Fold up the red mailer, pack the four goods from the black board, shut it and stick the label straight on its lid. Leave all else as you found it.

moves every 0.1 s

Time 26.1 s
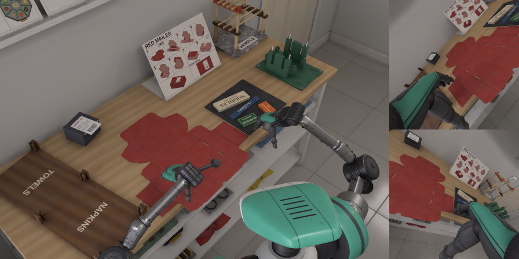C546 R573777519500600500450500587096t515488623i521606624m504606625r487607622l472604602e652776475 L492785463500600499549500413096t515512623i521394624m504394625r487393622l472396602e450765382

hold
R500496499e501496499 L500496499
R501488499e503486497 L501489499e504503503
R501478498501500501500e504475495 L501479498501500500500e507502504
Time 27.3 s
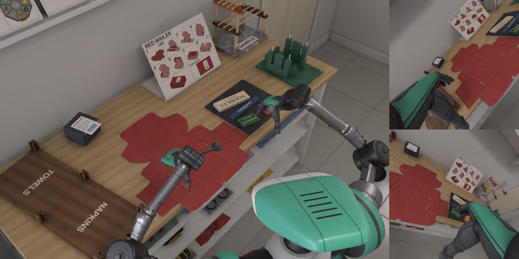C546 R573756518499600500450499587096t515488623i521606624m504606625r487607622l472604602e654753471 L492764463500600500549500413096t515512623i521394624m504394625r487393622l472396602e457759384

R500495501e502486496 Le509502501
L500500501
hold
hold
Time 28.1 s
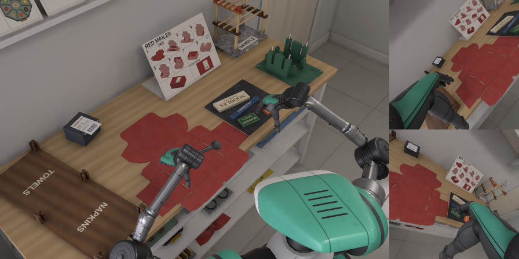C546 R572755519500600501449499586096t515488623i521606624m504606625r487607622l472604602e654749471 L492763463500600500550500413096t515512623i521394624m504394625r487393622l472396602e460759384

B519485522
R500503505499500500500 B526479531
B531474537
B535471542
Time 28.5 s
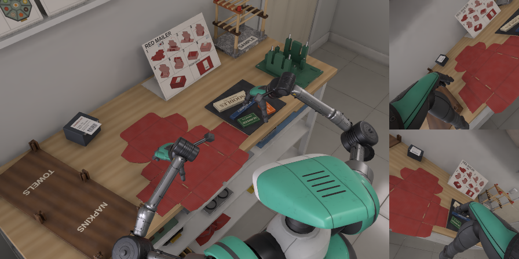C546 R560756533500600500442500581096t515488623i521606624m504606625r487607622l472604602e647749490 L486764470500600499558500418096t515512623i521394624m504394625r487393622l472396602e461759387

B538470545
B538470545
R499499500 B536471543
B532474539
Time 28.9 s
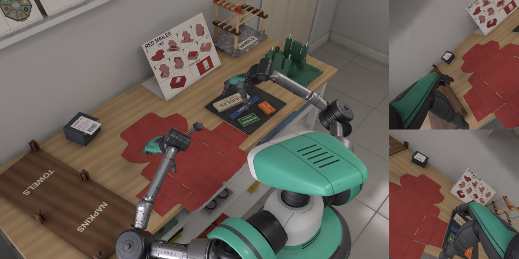C546 R542756550500600500432500573096t515488623i521606624m504606625r487607622l472604602e634749518 L476764477500600499568499426096t515512623i521394624m504394625r487393622l472396602e462759392

B527478532
B520483523
B512490514
hold
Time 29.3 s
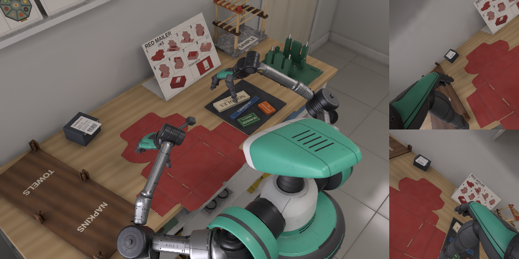C546 R533756557500600499427500569096t515488623i521606624m504606625r487607622l472604602e625749533 L472764481500600499572499430096t515512623i521394624m504394625r487393622l472396602e463759395

L501498496
hold
hold
hold
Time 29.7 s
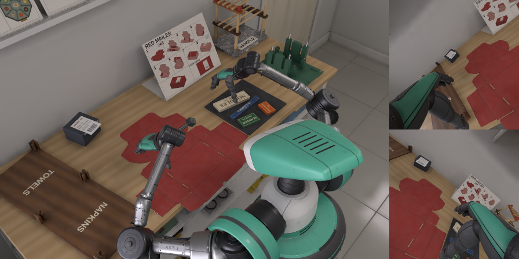C546 R533755556500600500427500569096t515488623i521606624m504606625r487607622l472604602e625749533 L472763480500600500572500430096t515512623i521394624m504394625r487393622l472396602e463759395

hold
hold
hold
hold
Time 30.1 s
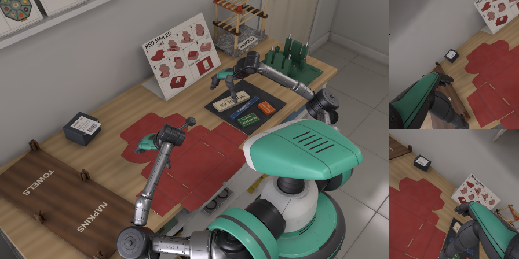C546 R533755556500600500427500569096t515488623i521606624m504606625r487607622l472604602e625749533 L472763480500600500572500430096t515512623i521394624m504394625r487393622l472396602e463759395

hold
hold
R499500499
R497501497498500502500
R494503493494500504500
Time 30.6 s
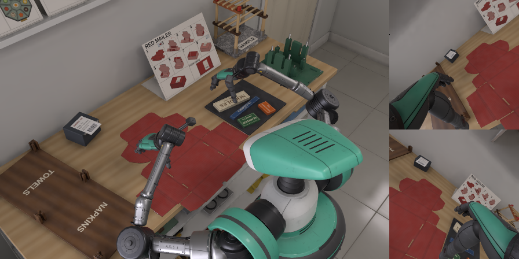C546 R532756556499600499427500569096t515488623i521606624m504606625r487607622l472604602e625750533 L472763480500600499572500430096t515512623i521394624m504394625r487393622l472396602e463759395

R491505489491500505500e500500500
R487505485488500507500e501500500
R483505481484501509500e500501500
R481505476479502511500e502504499
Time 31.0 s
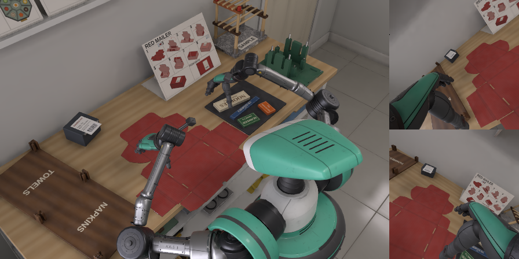C546 R527758549489598482428505569096t515488623i521606624m504606625r487607622l472604602e625750533 L472763480500600499572500430096t515512623i521394624m504394625r487393622l472396602e463759395

R479503472475503513500e502504499
R478500470471504514500e502504499
R477496468466506514500e502505499
R477491468461508513500e502505499
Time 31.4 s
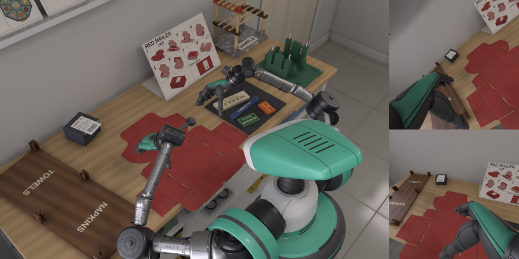C546 R517757535470579446429519568096t515488623i521606624m504606625r487607622l472604602e625752532 L472763480500600499572500430096t515512623i521394624m504394625r487393622l472396602e463759395

R477485471456510513500e502505499
R478478476452512512500e501504499
R479473484447514510500e502506498
R480470494443515508500e502506498
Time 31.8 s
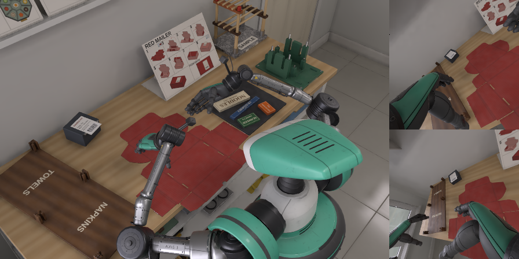C546 R506747524449524417434551555096t515488623i521606624m504606625r487607622l472604602e626754532 L472763480500600500572500430096t515512623i521394624m504394625r487393622l472396602e463759395

R482469507439517507500e503507498
R484472521436518505500e504507498
R487478536433518502500e503507498
R489485549431518501500e503507498
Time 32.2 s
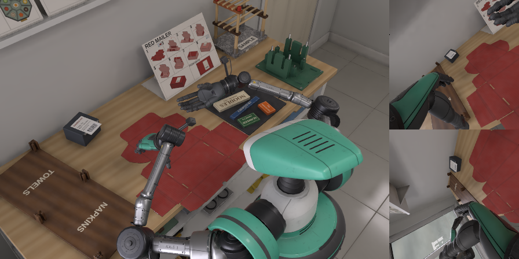C546 R499732533432452445438578509096t515488623i521606624m504606625r487607622l472604602e627756531 L472763480500600499572500430096t515512623i521394624m504394625r487393622l472396602e463759395

R492497559429519501500e502507498
R496508566429519501500e502507498
R501519571430519501500e501507498
R506528571431520502500e500508498
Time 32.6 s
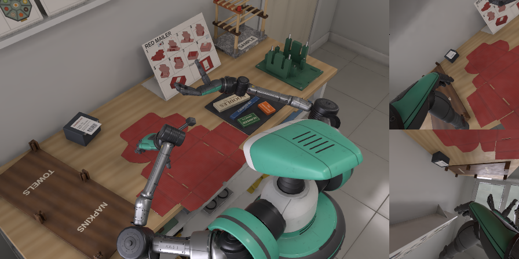C546 R497734563428436528432556453096t515488623i521606624m504606625r487607622l472604602e627759531 L472763480500600500572500430096t515512623i521394624m504394625r487393622l472396602e463759395

R510535567433520504500e498507499
R512539561436520505500e496507499
R514544552440519504500e494507499
R515544542443519505500e493507499
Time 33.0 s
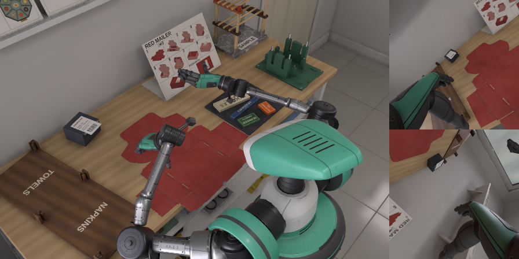C546 R501749588445480581417507445096t515488623i521606624m504606625r487607622l472604602e626762530 L472763480500600500572500430096t515512623i521394624m504394625r487393622l472396602e463759395

R515544531445518505500e492507500
R514544521448516504500e492507500
R513543512452514502500e491506500
R513541504456512501500e492506499
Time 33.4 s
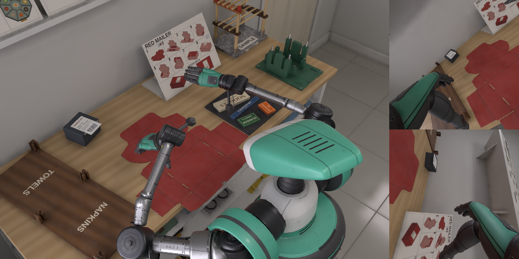C546 R509773600467551579407468482096t515488623i521606624m504606625r487607622l472604602e622764530 L472763480500600499572500430096t515512623i521394624m504394625r487393622l472396602e463759395

R512537497460510501500e494505499
R511533492463508500500e494505499
R510529489466506499500
R508524487470504499500
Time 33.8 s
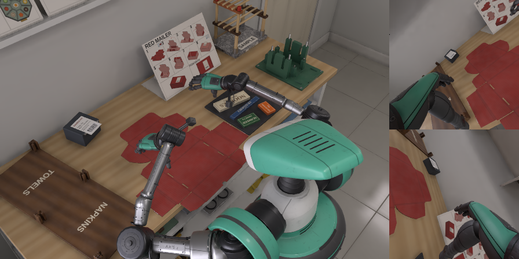C546 R514789596474586544407466512096t515488623i521606624m504606625r487607622l472604602e620766530 L472763480500600500572500430096t515512623i521394624m504394625r487393622l472396602e463759395

R507518487475503500500
R506513486479501500500
R505509488483501500500
R503506490487500500500
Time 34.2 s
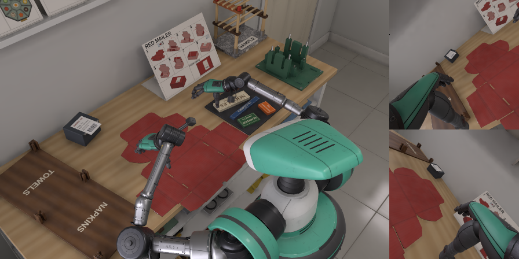C546 R516796589475596516407472524096t515488623i521606624m504606625r487607622l472604602e619767530 L472763480500600499572500430096t515512623i521394624m504394625r487393622l472396602e463759395

R502504494491500500500
R501502497495500500500
hold
hold
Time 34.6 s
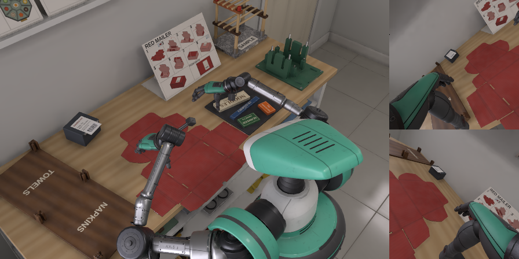C546 R517797587475596507407474527096t515488623i521606624m504606625r487607622l472604602e618767530 L472763480500600499572500430096t515512623i521394624m504394625r487393622l472396602e463759395

R498514501 L518513503502502502500e499499497
R496529503 L536527507504504503500e500504497
R495537504500500499500 L545534508505505504500
R495534505 L545533509505505504500
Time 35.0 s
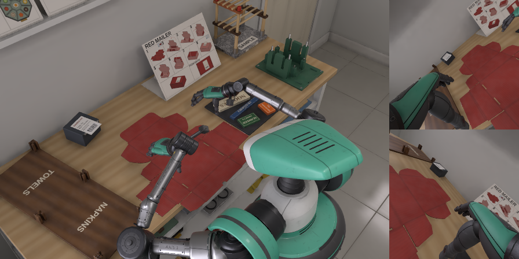C546 R515806588475597507407474527096t515488623i521606624m504606625r487607622l472604602e616771529 L483772482496600504569506427096t515512623i521394624m504394625r487393622l472396602e463761395

R496528504 L544534508504505504500
R498520502 L544534508504505503500
R499510501 L545534508505505503500
L544534508505505504500
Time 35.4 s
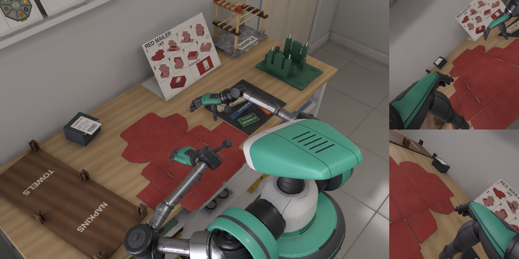C546 R514816590475597507407474527096t515488623i521606624m504606625r487607622l472604602e613774527 L502786486492599511563514423096t515512623i521394624m504394625r487393622l472396602e467770401

L541536508505505504500e513517515
L536540508504505504500e513517512
L524546508504505504500
L510550507504504504500
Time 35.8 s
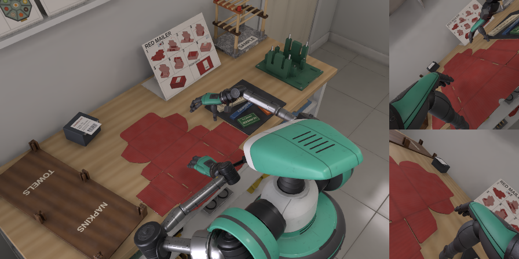C546 R514816590475597507407474527096t515488623i521606624m504606625r487607622l472604602e613774527 L516803490487597518556523420096t515512623i521394624m504394625r487393622l472396602e473777405

L501543505503503502500
L497532503
L496517501
hold
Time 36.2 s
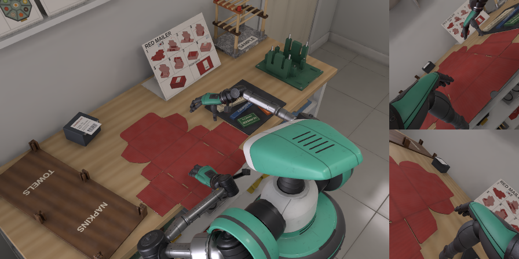C546 R514816590475597507407474527096t515488623i521606624m504606625r487607622l472604602e613774527 L516817492485597521554526420096t515512623i521394624m504394625r487393622l472396602e475782401

hold
hold
hold
R498511500 L500510500
R497521500 L501519501
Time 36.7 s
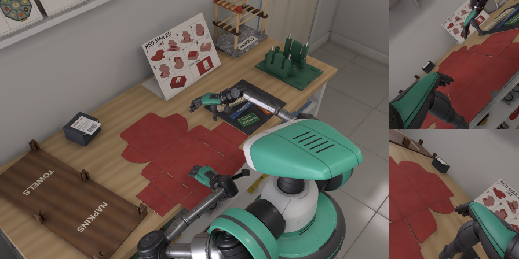C546 R514817590475597508407474527096t515488623i521606624m504606625r487607622l472604602e612774527 L516818492486597521554526420096t515512623i521394624m504394625r487393622l472396602e475782401

R498522499 L500520501
R501513499 L499513502
R504506497 L497506502
R506503495 L496501503
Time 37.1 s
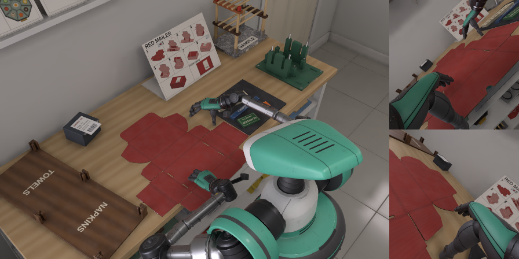C546 R514823589475597507407474527096t514489623i521606624m504606625r487607622l472604602e611777526 L515824492486597521554526420096t515512623i521394624m504394625r487393622l472396602e476784400

R507503495 L495500502
R508503494 L496500499
R511503492t502498499 L495499495
R514503490t502497499 L494499493
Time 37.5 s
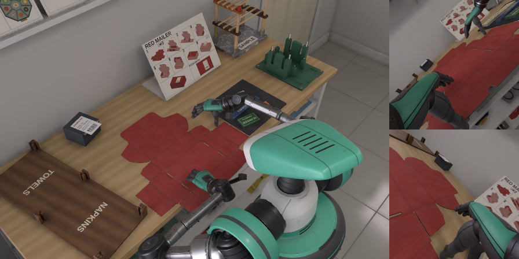C546 R517823587476597508407475527096t513490624i521606624m504606625r487607622l472604602e616777526 L513824492486597521554526420096t515512623i521394624m504394625r487393622l472396602e475784398

R516503488 L492500492
R517504487t503495499 L492500492
R518504487t503495499 L490499492
R519503486t503495499 L489499492
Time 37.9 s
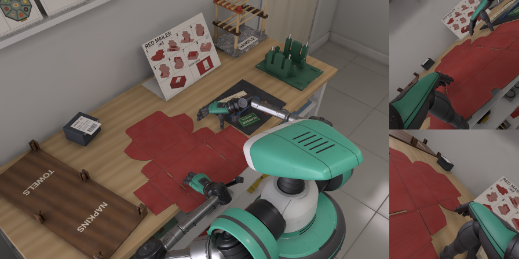C546 R523823582476597508407475527096t515489623i521606624m504606625r487607622l472604602e625776525 L510824488486597521554526420096t515512623i521394624m504394625r487393622l472396602e473783394

R519503485 L489500493
R519503484t502496499 L489500493e494493489
R520503482 L488500493e494492489
R519503482 L487500494e494493488
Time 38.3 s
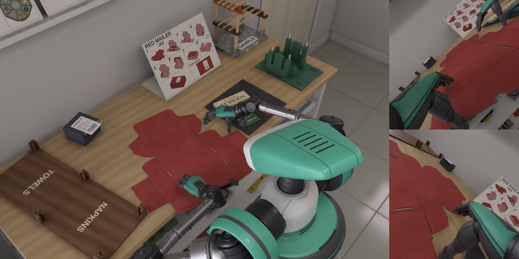C546 R531823576476597508407475527096t515486623i521606624m504606625r487607622l472604602e636772523 L505824485486597521554526420096t515512623i521394624m504394625r487393622l472396602e471780389

R517503483 L489500495
R513501487 L493499496501501500500
R507491493498498500500t502499500 L509494494502506501500
R500482498497495499500 L526491493504511502500
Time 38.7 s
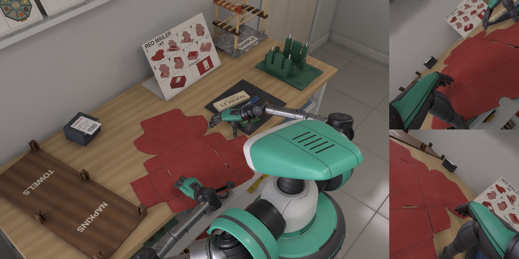C546 R536822571476597507407475526096t516485622i521606624m504606625r487607622l472604602e643768522 L503824483486596523551527418096t515512623i521394624m504394625r487393622l472396602e469779384

R491479497496490498500t500501501 L537490501506514502500
R485485492495485496500t499502501 L541493511506514502500e505506515
R480493488494482495500t498503501 L542494518506514502500e506506523
R478500486493482495500 L541494519506514502500e507507524
